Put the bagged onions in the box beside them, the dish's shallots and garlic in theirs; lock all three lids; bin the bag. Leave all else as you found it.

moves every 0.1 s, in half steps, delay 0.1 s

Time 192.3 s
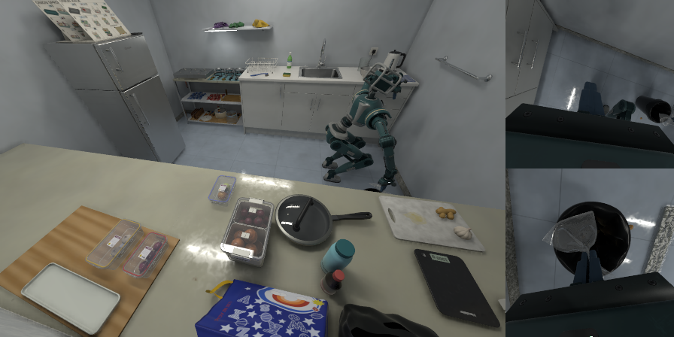C544 R773819489502599484401500483002e739697507 L855697688531595496487500401000e816669757

R503582500e595556499
R500582503e569572509
R500580503
R499578502
R498576499500500500500
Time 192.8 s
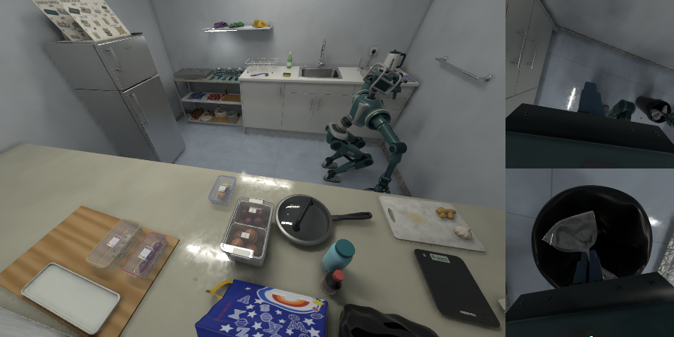C544 R773844489503599486401500483002e765718509 L855697688531595496487500401000e816669757

R498578499
R500576500
R501568498
R503550497
R503524497
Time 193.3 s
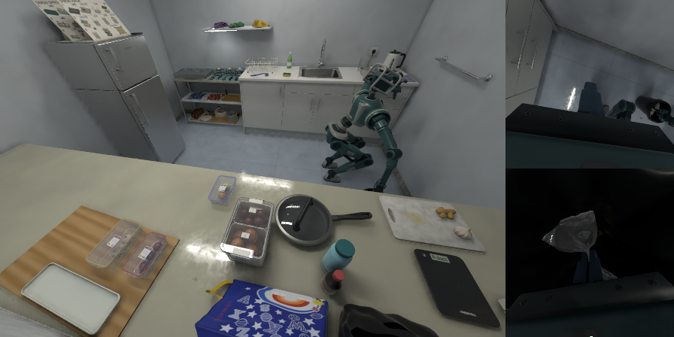C544 R773862489503599486401500483002e773736518 L855697688531595496487500401000e816669757

R501506498
hold
hold
hold
R500500500500498500540
R500500500500500500540
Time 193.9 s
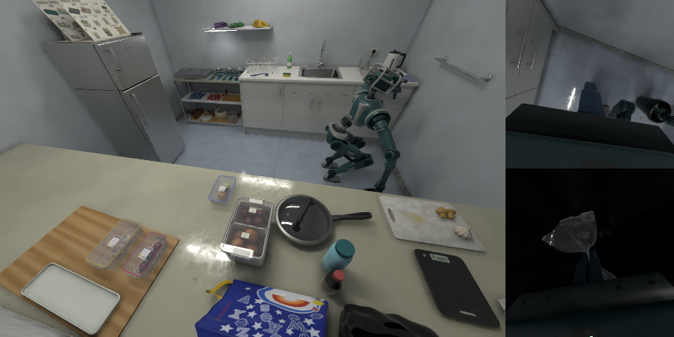C544 R773865489503599486401500483002e775740521 L855697688531595496487500401000e816669757

R498500499500500500540
R500500500500500500537
hold
hold
hold
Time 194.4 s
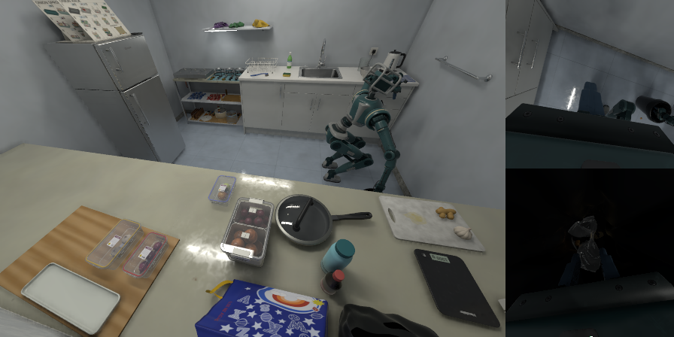C544 R773865489503599486401500483040e775740521 L855697688531595496487500401000e816669757

hold
R500498500
R498480499
R498454499
R500428497
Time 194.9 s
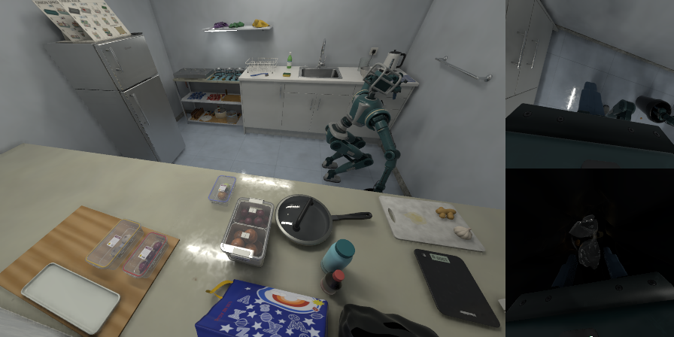C544 R773862489503599486401500483050e772734517 L855697688531595496487500401000e816669757

R502412501
R502404501e461398456
R502404501e462404468
R497406503e443408478
R496408505e418420488
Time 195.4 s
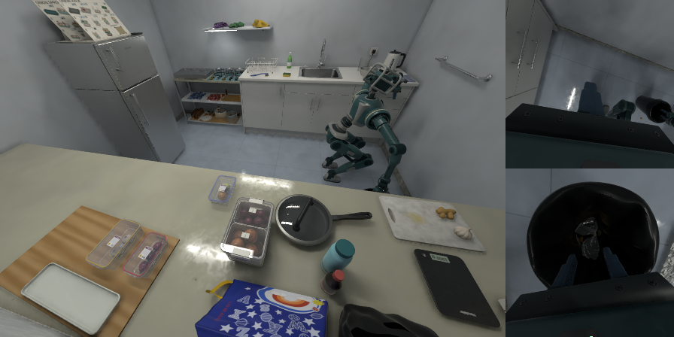C544 R774838489503599485401500483050e759708506 L855697688531595496487500401000e816669757

R497408503
R499406502
R500406500
R500408500
R500418500
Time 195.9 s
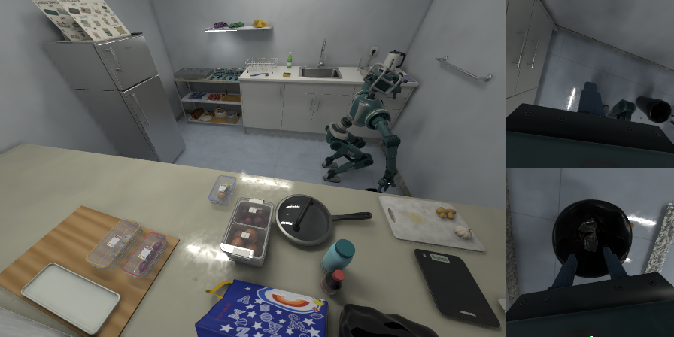C544 R773815489503599486402500483050e739693507 L855697688531595496487500401000e816669757

R497434500
R497460500
hold
hold
hold
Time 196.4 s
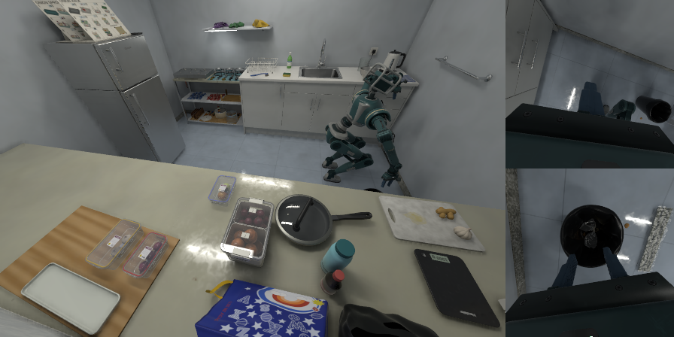C544 R773800489503599486402500483050e728686512 L855697688531595496487500401000e816669757

hold
hold
hold
R498502499
hold
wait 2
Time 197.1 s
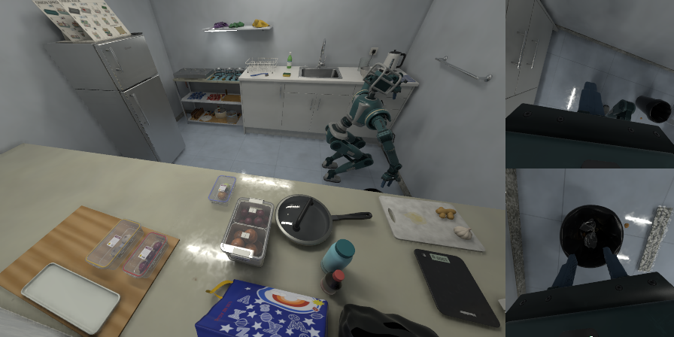C544 R773801489503599486401500483050e729686511 L855697688531595496487500401000e816669757

hold
hold
hold
hold
hold
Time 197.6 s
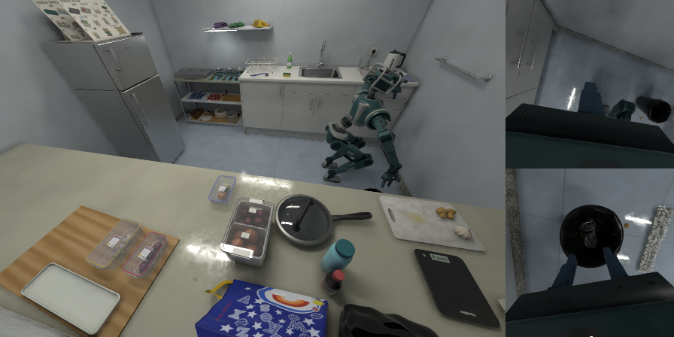C544 R773801489503599486401500483050e729686511 L855697688531595496487500401000e816669757

done
